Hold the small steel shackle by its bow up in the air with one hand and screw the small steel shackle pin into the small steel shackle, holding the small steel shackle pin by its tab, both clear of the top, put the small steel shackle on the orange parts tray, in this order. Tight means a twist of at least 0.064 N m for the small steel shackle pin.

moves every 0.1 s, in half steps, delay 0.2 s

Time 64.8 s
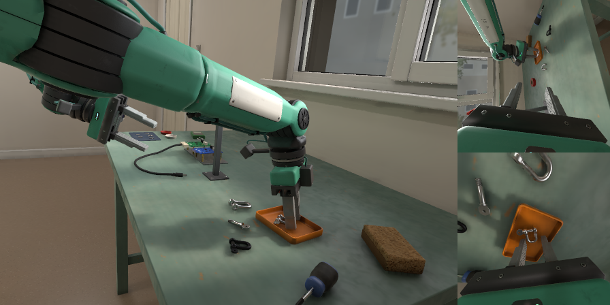C515 R539575390521598497538494592032e461496330 L459539410593535490466593510050e344490477

R491450494
R481422491
R468406483500500500528
R453404476
R452418474
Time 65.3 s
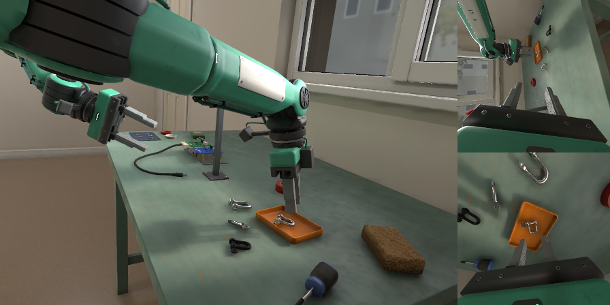C515 R536560389521598497538494592032e467489318 L459539410593535490466593510050e344490477

R459438477
R474462487
hold
R494494499
hold
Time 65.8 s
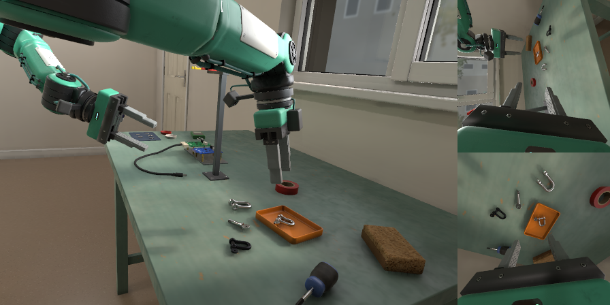C515 R528547384521598498538494592060e470484305 L459539410593535490466593510050e344490477

hold
hold
hold
R498498500
hold
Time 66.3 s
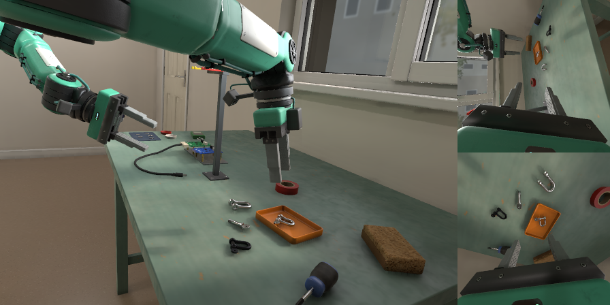C515 R528547384521598497538494592060e470483304 L459539410593535490466593510050e344490477

hold
hold
hold
hold
hold
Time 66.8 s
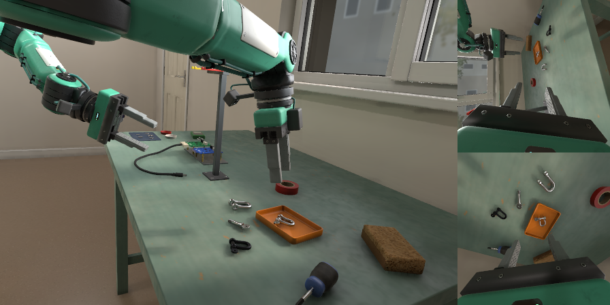C515 R528547384521598497538494592060e470484305 L459539410593535490466593510050e344490477

done
